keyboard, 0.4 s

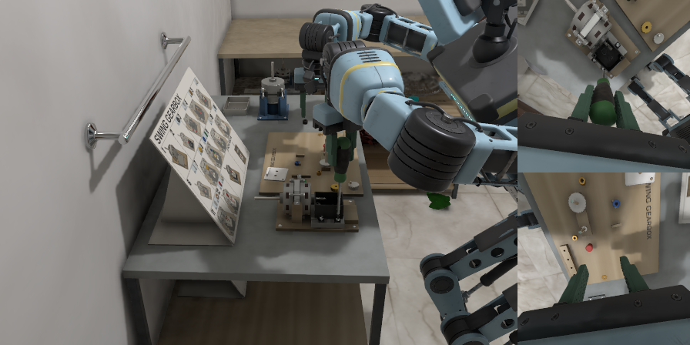R 134 595 1320, 0 100 0, -100 0 7, 52. L 153 533 956, 1 100 0, 89 -1 46, 33. Base. Camera 721, -2 51 86, 100 3 0

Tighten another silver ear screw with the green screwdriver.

L> d1 i1 e24 x33
